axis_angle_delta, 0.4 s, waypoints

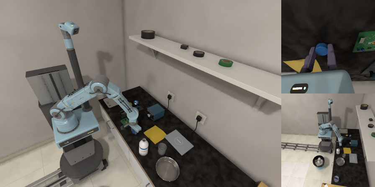R 353 431 28, 0 0 -100, -98 -17 0, 31. Camera 966 72 919, -67 46 -59, 55 83 2

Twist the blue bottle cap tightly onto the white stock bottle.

position: 1.5 -0.5 8.4; rotation: -0.03 -0.02 1.00 36.3; gripper: 0.0
